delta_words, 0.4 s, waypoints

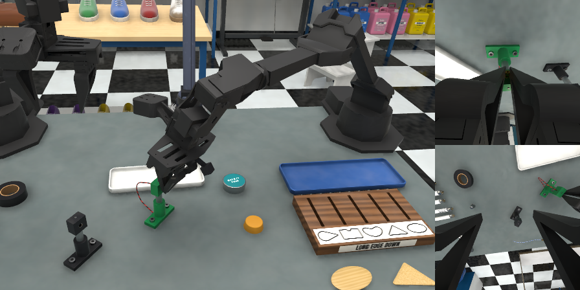R -237 280 526, 0 100 -1, 100 0 3, 66. L -73 432 524, -37 93 6, -49 -14 -86, 5. Camera 514, 3 54 84, 100 -5 0

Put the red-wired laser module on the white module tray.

R tipaway 0 L right 132 up 3 near 75 tipaway 0 close 5
